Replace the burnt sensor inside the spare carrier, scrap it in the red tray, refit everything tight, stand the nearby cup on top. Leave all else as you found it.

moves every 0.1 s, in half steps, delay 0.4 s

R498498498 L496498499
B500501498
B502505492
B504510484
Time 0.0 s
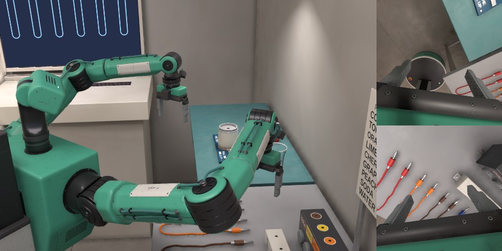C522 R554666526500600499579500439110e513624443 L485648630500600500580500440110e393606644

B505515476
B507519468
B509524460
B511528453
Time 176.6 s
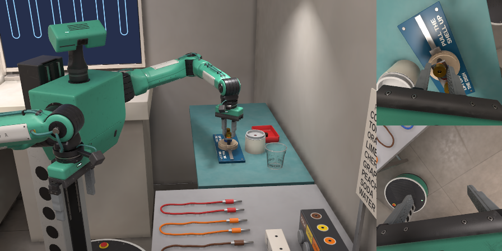C522 R432641469499600500462500408110e341600485 L542684666500600501411500546032e503625750

L498500502500384500500
L498498502500386500500
L498498502500386500500e502496498
L498500500500384500500
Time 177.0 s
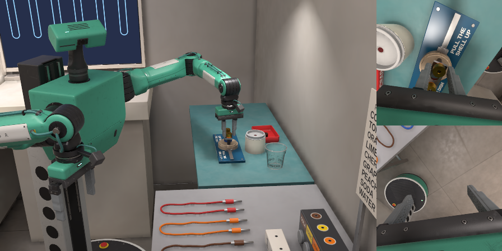C522 R432641469499600500462500408110e341600485 L542684666500600500406500465032e503624750

L498498500498384500500
L498498502498384500500e501498496
L498498502500386500500
L500498500500386500500
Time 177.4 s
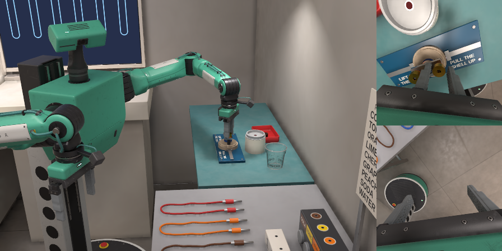C522 R432641469499600500462500408110e341600485 L542684666500600500463500407032e503624750

L498500500498384500500e500496500
L498500502498384500500
L498498502500400500481
L498498502500478500500
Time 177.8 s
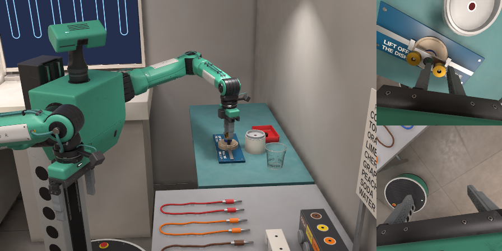C522 R432641469499600500462500408110e341600485 L542684666500600500544500410032e503623750

L498498500500562500500e502496498
L498498500500606498500
L500500500500614498500
L500500500500616500500
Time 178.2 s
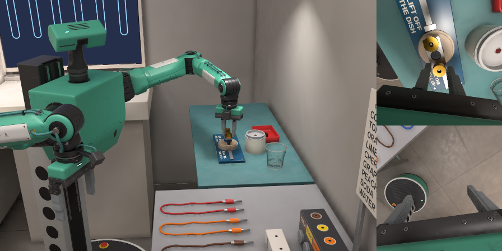C522 R432641469499600500462500408110e341600485 L542684666500600500595500469024e503623750

L500500500500616500500e503498495
L500500500500616500500
L500500500500616500500
L500500500500616500500
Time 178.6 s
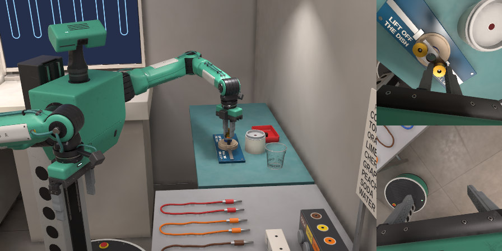C522 R432641469499600500462500408110e341600485 L542684666500600500561500421023e503623750

L500500500500614500500e503500495
L500500500500614498500
L500500500500616498500
L500500500500616500500e503498495
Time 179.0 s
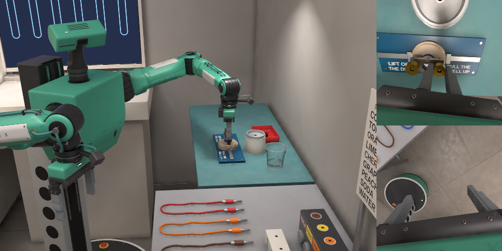C522 R432641469499600500462500408110e341600485 L542684666499600500482500402023e503624750

L500500500500616500500
L500500498500616498500
L500500498500616498500
L498500498500614498500e502500498
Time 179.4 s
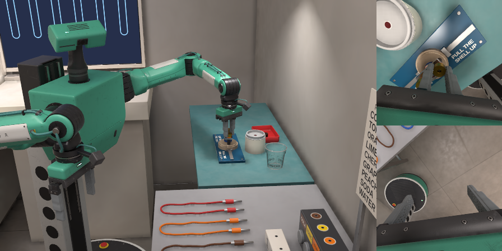C522 R432641469499600500462500408110e341600485 L542684667499600500415500447023e503624750

L498500498500614500500
L498500498500616500500
L498500498500616500500e503502495
L498500498500616500500
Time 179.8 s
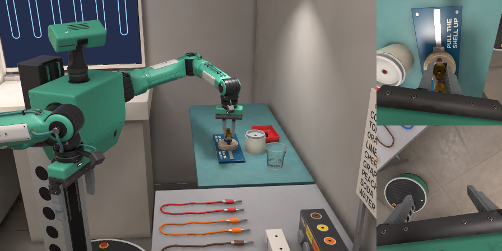C522 R432641469499600500462500408110e341600485 L542684667500600500404500528023e503625750

L498500498500616500500
L498500500500616500500e502500498
L498500500500616500500
L498500500500614500500
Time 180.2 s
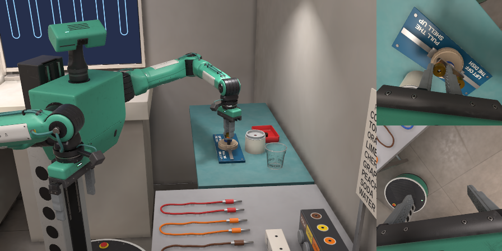C522 R432641469499600500462500408110e341600485 L543684667500600500456500590023e503625750

L498500500500606500500
L498500500500570500500e502496498
hold
hold
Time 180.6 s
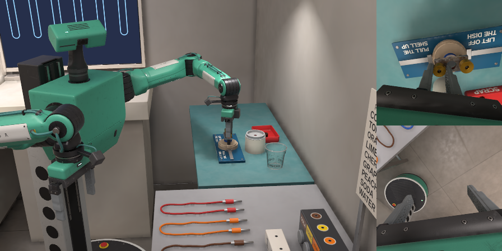C522 R432641469499600500462500408110e341600485 L543684666500600500537500593023e503625751

hold
L498500500500456500510
L498500500500410500509
L498500502500388500500
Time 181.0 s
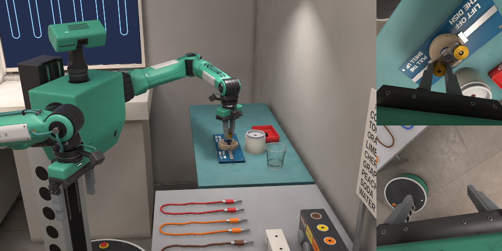C522 R432641469499600500462500408110e341600485 L542684666500600500578500562023e503625751

L498498502500388500500e502498498
L498498502500388498500
L498498500500388498500e502496498
L498500502500388500500
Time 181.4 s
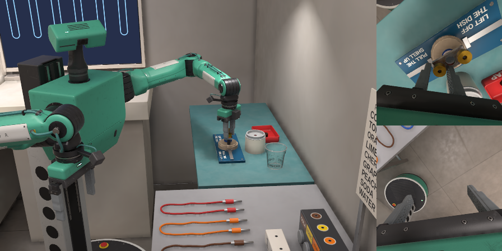C522 R432641469499600500462500408110e341600485 L542684666500600500556500583032e503626750

L500498502500386500500e503496495
L498498502500386500500
L498498500498388500500
L498498500498388500500e500496500
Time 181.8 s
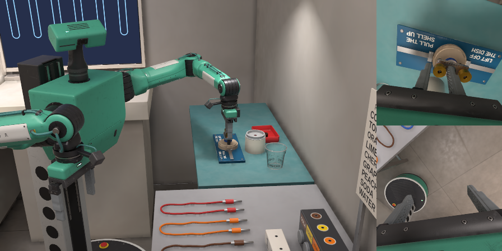C522 R432641469499600500462500408110e341600485 L542684666501600500478500598032e503625751

L498498502500388500500
L498498502500388500500
L498500502500388500500e502496498
L498500502498388500500
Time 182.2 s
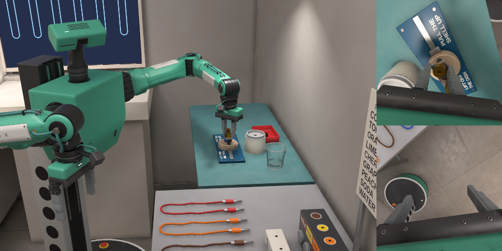C522 R432641469499600500462500408110e341600485 L542684666500600500414500550032e503625750

L498498500498388500500
L498498500500388500500e503498495
L498498502500388500500
L498498502498388500500e501492496
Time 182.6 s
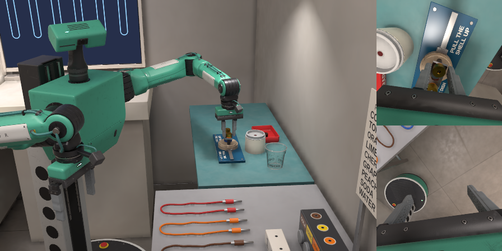C522 R432641469499600500462500408110e341600485 L542684666500600501404500472032e503624750

L498500502498388500500
L500498500500388500500
L498498500500388500500
L498498500498388500500e500496500
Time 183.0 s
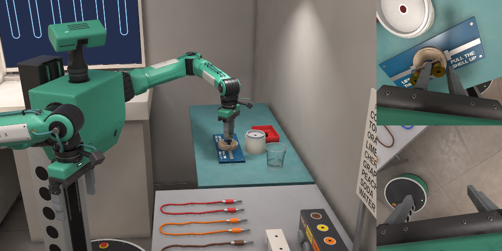C522 R432641469499600500462500408110e341600485 L542684666500600500454500411032e503624750

L498498502498388500500
L500498502500386500500
L498500502500386500500e500498500
L498500500500388500500
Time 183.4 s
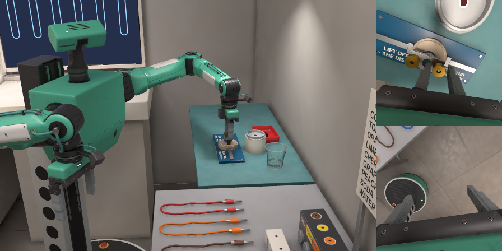C522 R432641469499600500462500408110e341600485 L542684666500600500533500406032e503624750

L498498502500404500481
L498498502500476500500
L498498502500556498500e500498500
L498498502500600498500
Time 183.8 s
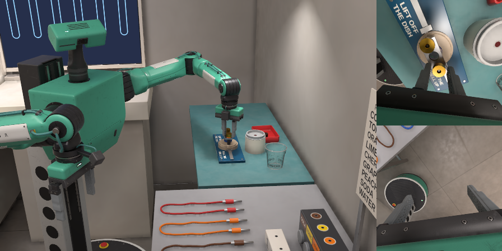C522 R432641469499600500462500408110e341600485 L542684666500600500592500460032e503623750

L498498502500608500500
L500498502500608500500e502498498
L500498502500608500500
L500498502500606500500
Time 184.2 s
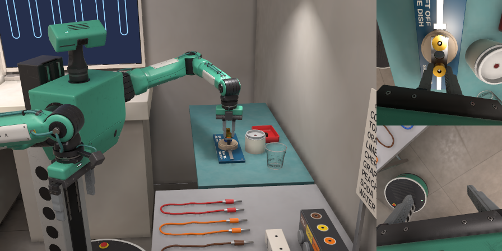C522 R432641468499600500462500408110e341600485 L542684666500600500598500479024e503623750

L500498502500606500500
L500500500500608500500e505500493
L500500500500608500500
L500500500500608500500
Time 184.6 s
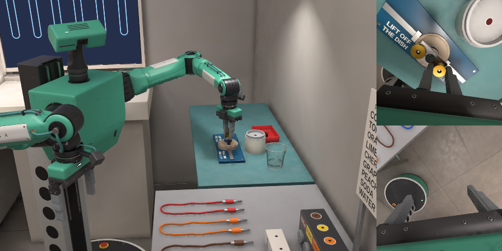C522 R432641469499600500462500408110e341600485 L542684666500600500555500416024e503623750

L500500500500608498500e502500498
L500500500500608498500
L500500500500608500500
L500500500500608500500
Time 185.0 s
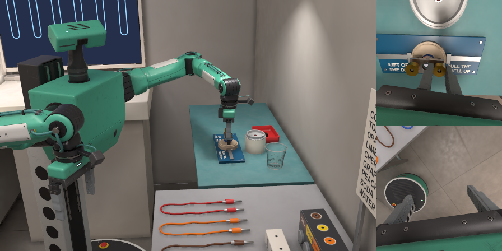C522 R432641469499600500462500408110e341600485 L542684667499600500481500402024e503624750

L500500498500608498500e502498498
L500500498500608498500
L500500498500606498500
L500500498500606498500
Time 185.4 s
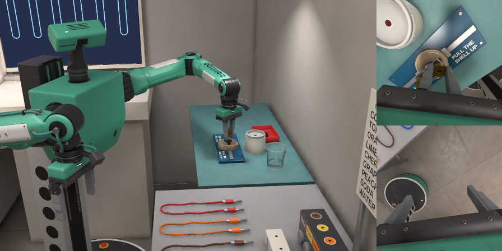C522 R432641469499600500462500408110e341600485 L542684667499600500417500444024e503624751

L498500498500608498500e502500498
L498500498500608498500
L498500498500606500500
L498500500500596500500e502500498
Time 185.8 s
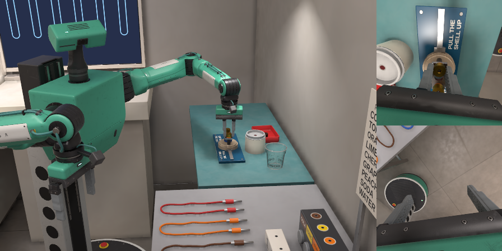C522 R432641469499600500462500408110e341600485 L542684667500600500402500518023e503625750

L500500500500584500500
L500500500500568500500
L500500500500552500500
L498500500500536498500
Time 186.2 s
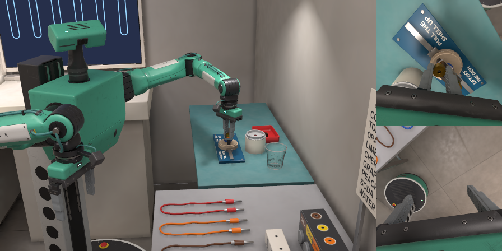C522 R432641469499600500462500408110e341600485 L542684666500600500442500581023e503625750

L498500500500526498500
hold
hold
hold
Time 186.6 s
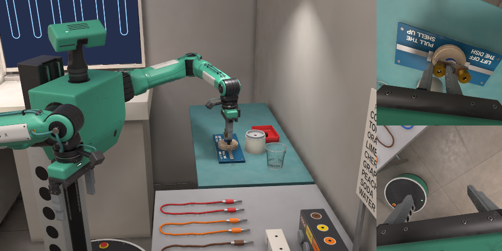C522 R432641469499600500462500408110e341600485 L542684666500600501487499599024e503625750

L500500500498528500500
L500500500500552500500
L498498500500554500500e502498498
L498498500500542500500
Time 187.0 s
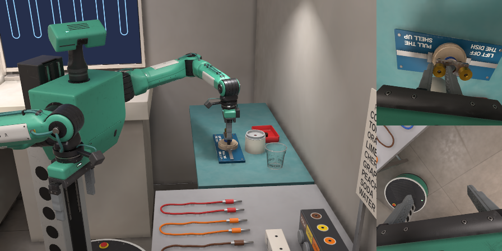C522 R432641469499600500462500408110e341600485 L542684666501600501498499600024e503626751

L498498500500532500500
L498498500500524500500
hold
hold
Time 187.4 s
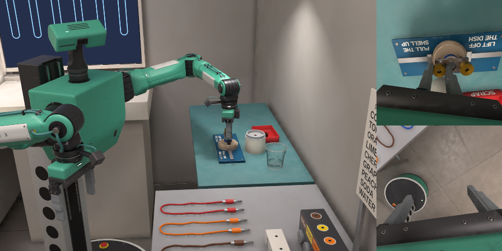C522 R432641469499600500462500408110e341600485 L542684666501600500524500597024e503626751

hold
L498498500500502500511
hold
hold
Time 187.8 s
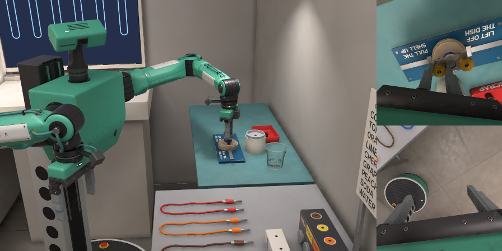C522 R432641469499600500462500408110e341600485 L542684666500600500539500592024e503626751

hold
hold
hold
L498482502
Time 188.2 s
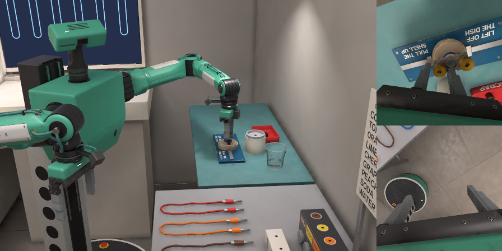C522 R432641469499600500462500408110e341600485 L542684666500600500539500592035e503626750

L500468502500494500510
L504464501500468500500
L511472502500440500516e505486491
L529476503498416500500e506482489
L548478506498400500514
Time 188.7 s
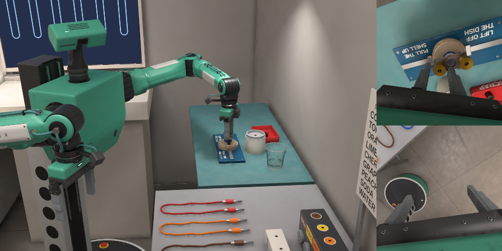C522 R432641469499600500462500408110e341600485 L542682666500600500539500592035e503625751

L564482508500392500500
L572490508500390500514
L576498508500390500500e521490468
L572506508500390500514
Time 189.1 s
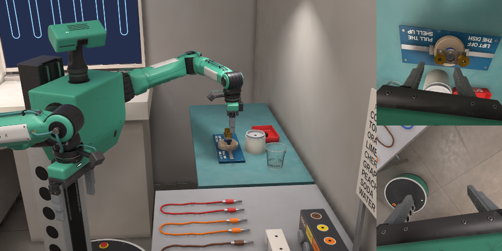C522 R432641469499600500462500408110e341600485 L547676667500600500493500600070e504623750

L562512506500392498500
L548520506500398498506
L529518505500418500500e511502482
L511516502500442500500
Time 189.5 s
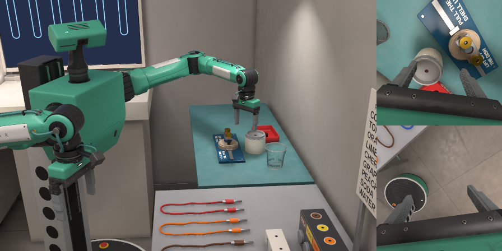C522 R432641469499600500462500408110e341600485 L562675668500600500424500564098e507621744

L502508502500470498500
hold
hold
L498498500500500500500
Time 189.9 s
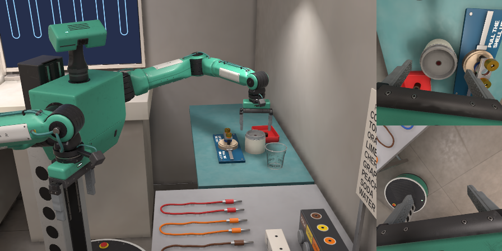C522 R432641469499600500462500408110e341600485 L571679669499600500400499504107e510622740

hold
hold
L498508500500500500495
L496520501
L498538502
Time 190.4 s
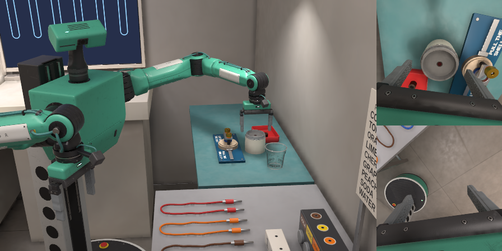C522 R432641469499600500462500408110e341600485 L571680669500600500400500495107e511622739

L498548502
L498546502
L498536500
L498520502
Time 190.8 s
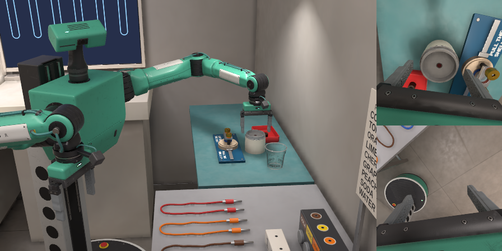C522 R432641469499600500462500408110e341600485 L571682669500600500400500495102e511623739

hold
hold
L498496500500500500460
L498498500500500500460
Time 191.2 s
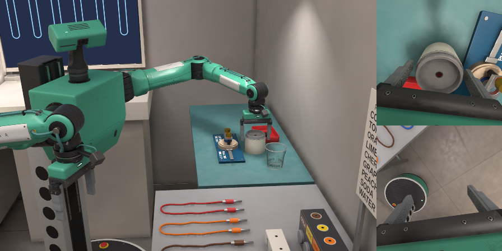C522 R432641469499600500462500408110e341600485 L571691669500600500400500495102e511626739

L500498500500500500460
L498498502500500500490
L498498502500500500490
L498498502500500500490
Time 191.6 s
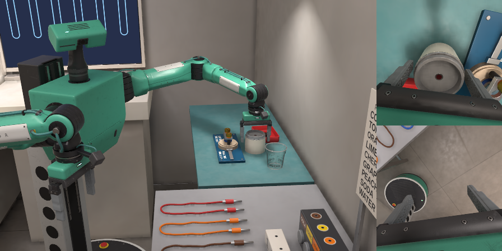C522 R432641469499600500462500408110e341600485 L571692669500600500400500495094e511627739

hold
hold
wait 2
L498478500
L496454501e501478496
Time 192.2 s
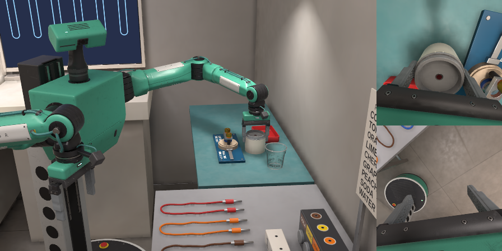C522 R432641469499600500462500408110e341600485 L571692669500600501400500495086e511627739

L492426501e494466503
L483410505
L466404505
L451410508
L429430514
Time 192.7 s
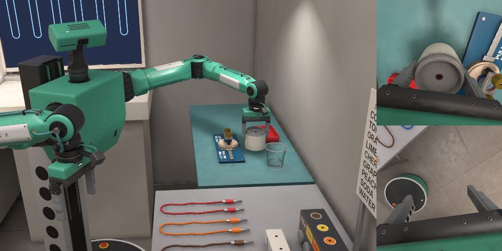C522 R432641469499600500462500408110e341600485 L571686669500600501400500495086e511625739

L413450514
L405482516e467498544
L411510515e468502540
L435528511e477510530
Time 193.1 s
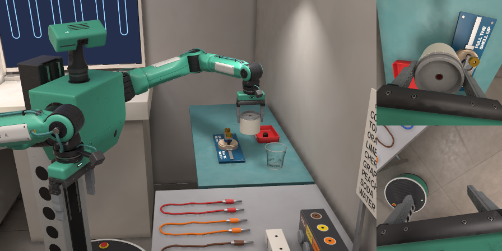C522 R432641469499600500462500408110e341600485 L563667670500600500400500495086e508619743

L461530506
L482520503
hold
hold
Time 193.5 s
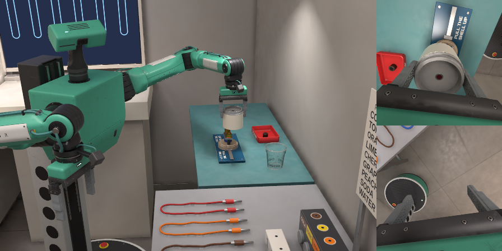C522 R432641469499600500462500408110e341600485 L545665673500600500400500495086e501618752

hold
L498500500
L498504502
L498508502
